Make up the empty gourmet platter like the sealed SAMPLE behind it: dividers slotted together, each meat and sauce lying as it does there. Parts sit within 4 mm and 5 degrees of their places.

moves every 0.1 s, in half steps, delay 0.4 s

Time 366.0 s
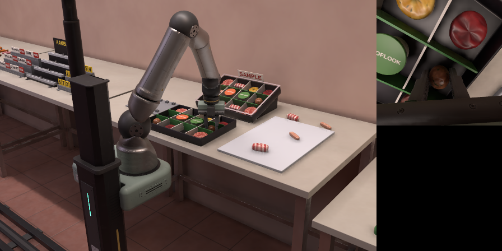C523 R522683675500600500600500491032e496560617

R500480500
R502462497
R505446493500496500500
R518448478500486500500
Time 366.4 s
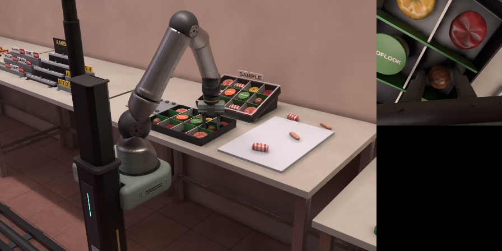C523 R522683675500600500600500491046e496560617

R539464459500474500500
R555480443500464500500
R557490437500456500500
R556496439498452499500e517506458
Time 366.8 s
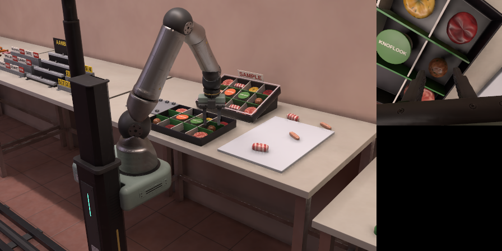C523 R523674674500600500600500494046e491557614

R554500441497450500500
R554500441499450502500
R553500442500450500500
R553500442500450500500
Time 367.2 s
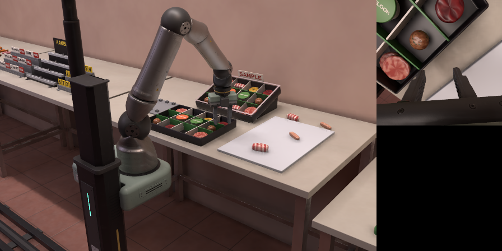C523 R534670662500600500597500522046e490556605

R556500442500450500500
R556502439500450500500
R557504437500452500500
R557508437501456498500
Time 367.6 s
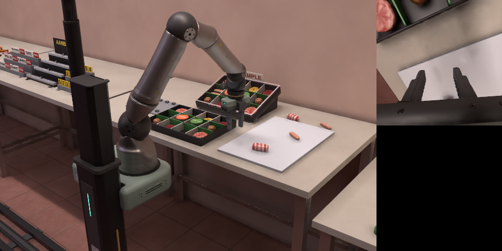C523 R546670649500600500582501557046e495558596

R556514439501464498500
R544520452500476500500e528528464
R526526474498488499500e525524479
R511522488e516514492
